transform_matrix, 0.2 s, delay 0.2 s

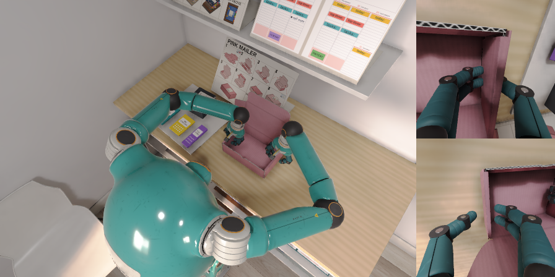R 484 -122 99, -1 15 -99, 1 99 15, 31, tips 0 -25 145, 12 23 146, -12 24 146. L 474 116 25, 0 22 -98, -1 98 22, 4, tips 0 12 144, 12 -10 146, -12 -10 144. Base. Camera -88 -374 1190, 35 42 -84, 66 -74 -9
right matrix: -1.000 0.007 -0.008 0.484 0.006 0.989 0.149 -0.122 0.009 0.149 -0.989 0.099; gripper: 0.031; thumb: 0.000 -0.025 0.145; index: 0.012 0.023 0.146; middle: -0.012 0.024 0.146
left matrix: -1.000 -0.009 -0.002 0.474 -0.009 0.976 0.217 0.116 0.000 0.217 -0.976 0.025; gripper: 0.004; thumb: 0.000 0.012 0.144; index: 0.012 -0.010 0.146; middle: -0.012 -0.010 0.144
base: 0.000 0.000 0.000

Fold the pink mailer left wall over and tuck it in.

right matrix: -1.000 0.007 -0.008 0.484 0.006 0.989 0.150 -0.123 0.009 0.150 -0.989 0.099; index: 0.012 0.024 0.146
left matrix: -1.000 -0.010 -0.005 0.474 -0.011 0.975 0.224 0.116 0.003 0.224 -0.975 0.024; gripper: 0.000; thumb: 0.000 -0.006 0.134; index: 0.012 -0.002 0.142; middle: -0.012 0.003 0.139
base: 0.003 0.008 0.000
